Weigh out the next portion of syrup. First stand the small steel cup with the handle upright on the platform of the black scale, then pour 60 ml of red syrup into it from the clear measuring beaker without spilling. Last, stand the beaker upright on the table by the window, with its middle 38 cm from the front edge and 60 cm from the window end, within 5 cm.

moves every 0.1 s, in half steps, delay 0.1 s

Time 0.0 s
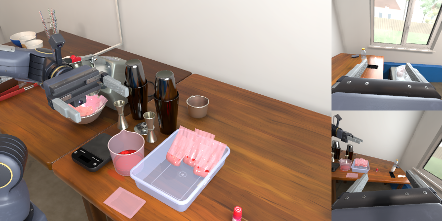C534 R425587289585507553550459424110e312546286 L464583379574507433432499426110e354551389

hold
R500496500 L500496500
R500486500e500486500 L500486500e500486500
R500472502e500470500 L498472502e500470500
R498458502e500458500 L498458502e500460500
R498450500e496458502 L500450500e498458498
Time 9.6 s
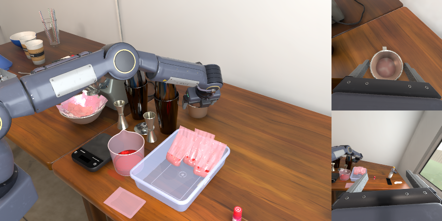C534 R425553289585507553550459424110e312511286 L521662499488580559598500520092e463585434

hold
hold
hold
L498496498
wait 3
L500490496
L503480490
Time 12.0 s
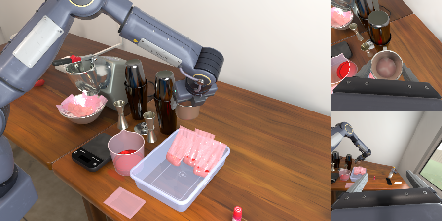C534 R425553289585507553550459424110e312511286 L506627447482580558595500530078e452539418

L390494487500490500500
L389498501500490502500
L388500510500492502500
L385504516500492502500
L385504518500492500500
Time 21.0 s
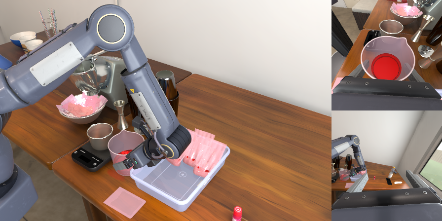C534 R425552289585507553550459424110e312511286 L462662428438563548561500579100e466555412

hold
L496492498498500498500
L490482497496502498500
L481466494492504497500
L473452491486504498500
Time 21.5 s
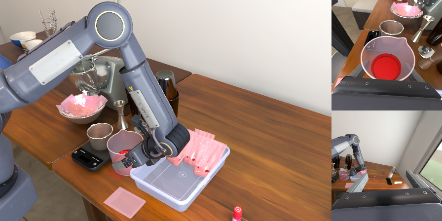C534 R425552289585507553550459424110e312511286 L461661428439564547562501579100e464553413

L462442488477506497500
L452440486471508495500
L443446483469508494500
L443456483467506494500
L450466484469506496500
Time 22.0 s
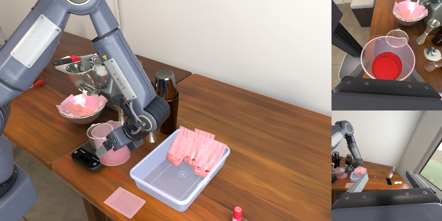C534 R425552289585507553551459424110e312511286 L451647424445575536567514573100e449534416

L460474487475504497500
L472482489484502498500
L481488494490500499500
L490492497
hold
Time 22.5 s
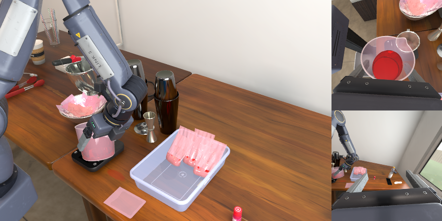C534 R425552289585507553550459424110e312511285 L442642421448583522570526567100e436524417

hold
hold
L498500502498502498500
L498502504494502499500
L497502504490500499500
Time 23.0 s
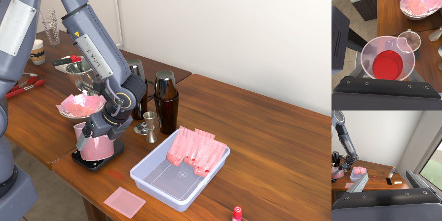C534 R425552289585507553550459424110e312511286 L442642421449583521570526566100e436524417

L499504506486500498500
L499504508481500496500
L497504510477500497500
L495504511475500495500
L495502513473500495500
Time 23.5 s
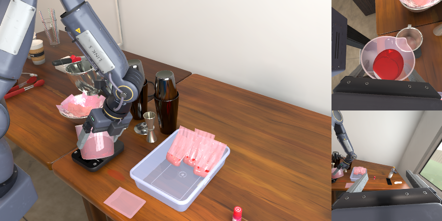C534 R425552289585507553550459424110e312511286 L442643423450586509571534562100e433524420

L497498510473500495500
L497496508473500497500
L497494508477500497500
L497492508479500496500
L499492506482500498500
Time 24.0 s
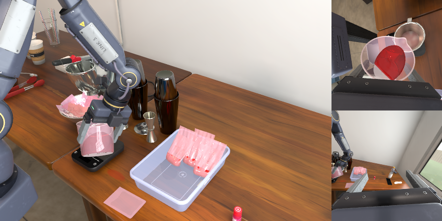C534 R425552289585507553550459424110e312511286 L441643425453588488572545552100e430524424

L498492504482500498500e490506519
L498492502486500498500e485506522
L496492502488500497500e483506522
L496492502490500499500e484506520
L498492502492500499500e488506518
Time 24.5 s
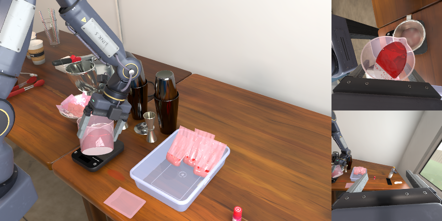C534 R425552289585507553551459424110e312511286 L441642427455586475573551545100e427525428

L498492502494500499500e488504516
L498494500494500499500e490504513
L498494500494500499500e491506511
L498494500494500499500e491506511
L498494502494500501500e493504511
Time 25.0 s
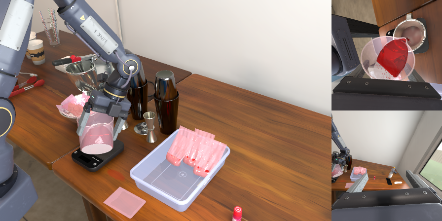C534 R425552289585507553550459424110e312511286 L441641427456585470574553541100e424526432

L498494502494500501500e493504511
L498494502496500498500e491504511
L498494500496500498500
L498496500494500499500
L498496500
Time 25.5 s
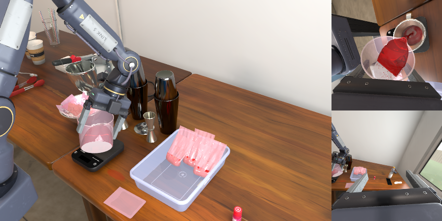C534 R425552290585507553550459424110e312511286 L441640428457583466574555539100e422527435

L498494500496500500500e491506511
L498494502496500500500e489506511
L496496502496500498500e491506511
L498496500496500498500
L498496500
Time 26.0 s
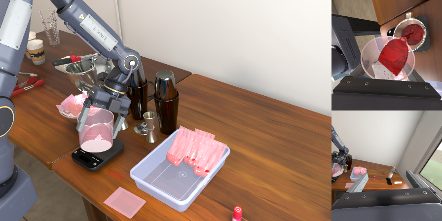C534 R425552289585507553550459424110e312511286 L441639428457582462574556536100e420529437

L500496500498500500500
L498496500498500500500
hold
hold
hold
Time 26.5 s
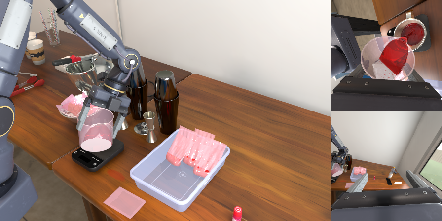C534 R425552289585507553550459424110e312511286 L441639428457581461574557535100e420529438

hold
hold
hold
hold
hold
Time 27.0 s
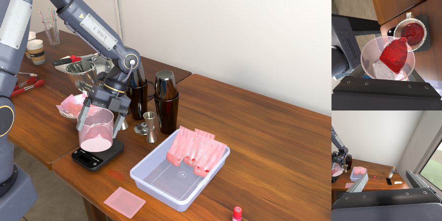C534 R425552289585507553550459424110e312511286 L441639428457581461574557535100e420529438

L498496498498500498500
hold
L498496500e493504507
L498498502498500500500
L498498502
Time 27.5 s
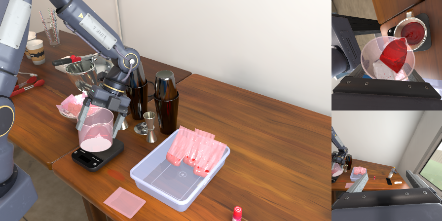C534 R425552289585507553550459424110e312511286 L441638428458581460575556535100e419529438

hold
hold
hold
hold
hold
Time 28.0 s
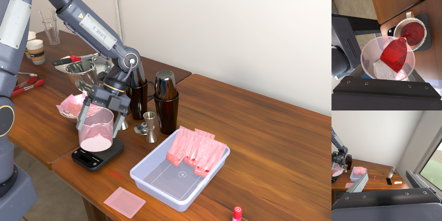C534 R425552289585507553550459424110e312511286 L441638428458581459575557534100e419530439

hold
hold
L498498498502500500500
L498500498506500501500
L500504496510500503500
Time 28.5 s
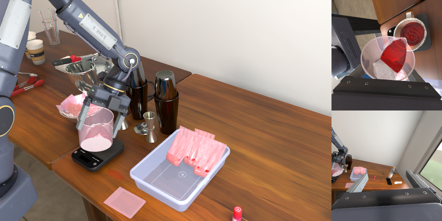C534 R425552290585507553550459424110e312511286 L441638428458581459575557535100e419529439

L499508494514500502500
L499510492520500502500
L499512492527500503500
L499512492529500505500
L501510492531500504500
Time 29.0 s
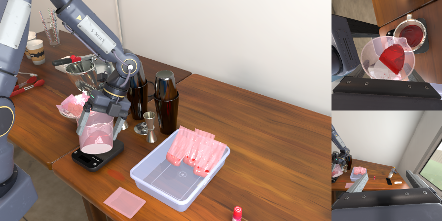C534 R425552289585507553550459424110e312511286 L441641427456585473574552543100e421528435

L501508492533500504500
L499506490535500504500
L499502488533500506500
L502498486533502506500
L512492484533504504500
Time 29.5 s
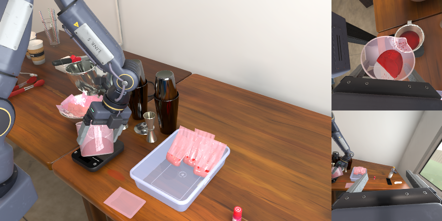C534 R425552289585507553550459424110e312511286 L441643425452588498571540557100e427526430

L522488485531510502500
L540484485524516501500
L557480487518524500500
L573478489514530500500e538522495
L583478490512534501500e540526495
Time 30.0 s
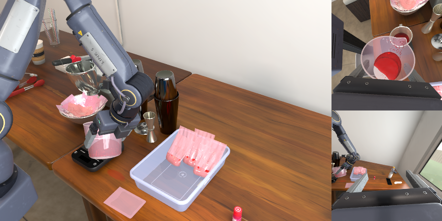C534 R425552289585507553550459424110e312511286 L450640421452584525578528557100e435528426

L585478490510536499500e539526491
L585478490510538497500
L587478489510538497500
L587478489510536497500
L589478489510536497500
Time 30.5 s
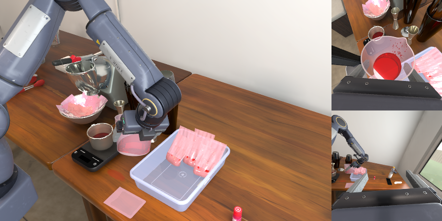C534 R425552289585507553550459424110e312511286 L472635418464581547592522531100e445535423

L590480491509538495500
L591482489509538495500
L591484489509538493500e530524482
L591488489509536493500e528524484
L593490489507538493500e528524482
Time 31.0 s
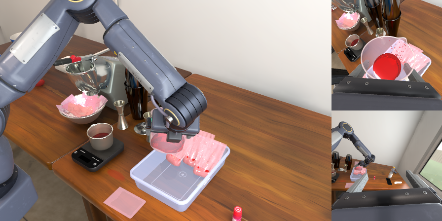C534 R425552289585507553550459424110e312511286 L497631416486577562598518501100e454540418

L593492489507538493500e526522483
L593496489507538491500e524524483
L596500490507538489500e524526485
L594504491507536489500
L590508491505536489500
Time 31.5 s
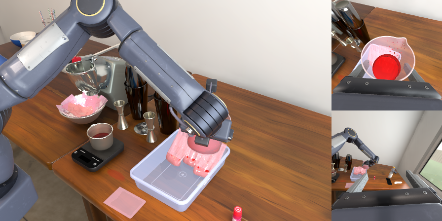C534 R425553289585507553550459424110e312511286 L522630413513573567594512469100e461547413

L590516491505538491500
L588524493505538489500
L590532493503538490500
L584542494501538490500
L582552496501538490500
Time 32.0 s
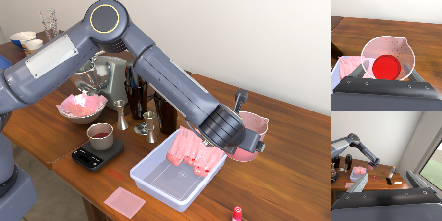C534 R425552289585507553550459424110e312511286 L546635410540568562580507441100e466555411

L576564499499536490500
L574574499499534490500
L560574499499530492500
L544564499497524494500
L528550499497516494500
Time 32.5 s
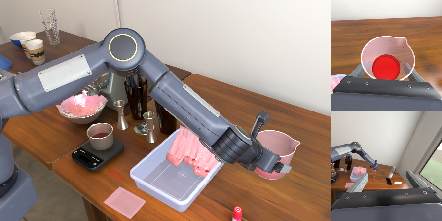C534 R425552289585507553550459424110e312511286 L566653410561564547559502419100e472571411

L516538500498510496500
L506522501
L500508502500502500510
hold
hold
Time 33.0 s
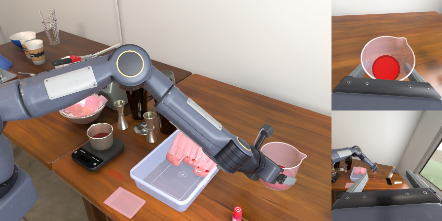C534 R425552289585507553550459424110e312511286 L571662409566563540552500414100e474578411

hold
hold
hold
L492494497
L487488494
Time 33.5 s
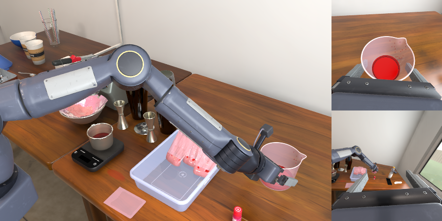C534 R425552289585507553550459424110e312511286 L571662409567563540552500414110e474578411

L476474489
L468464482
L457448475e483448512
L448440470
L446438470
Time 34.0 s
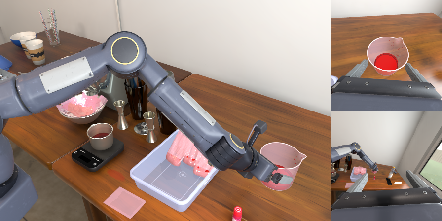C534 R425552289585507553550459424110e312511286 L565655405567563540551500414110e471570413

L450440470
L463454478
L474468485
L487484492
hold
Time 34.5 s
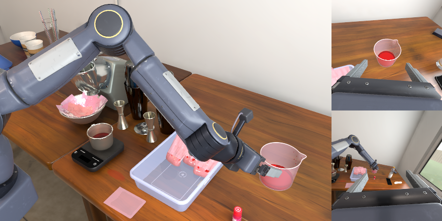C534 R425552289585507553550459424110e312511286 L554642399567563540551500414110e466557413

L498498500
hold
hold
hold
hold
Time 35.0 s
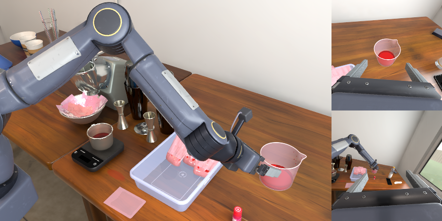C534 R425552289585507553550459424110e312511286 L554642399567563540552500414110e466556413

hold
hold
hold
hold
hold
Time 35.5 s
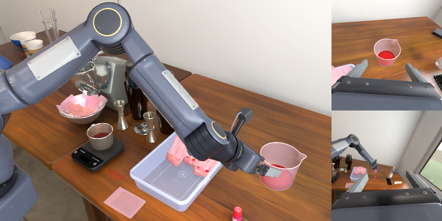C534 R425552289585507553550459424110e312511286 L554642399566563540552500414110e466556413

hold
hold
hold
hold
hold
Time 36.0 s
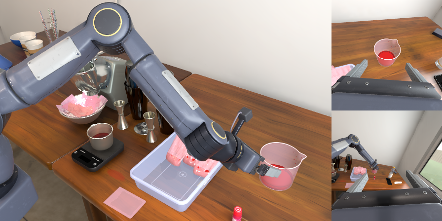C534 R425552289585507553550459424110e312511286 L554642399566563540552500414110e466556413

done
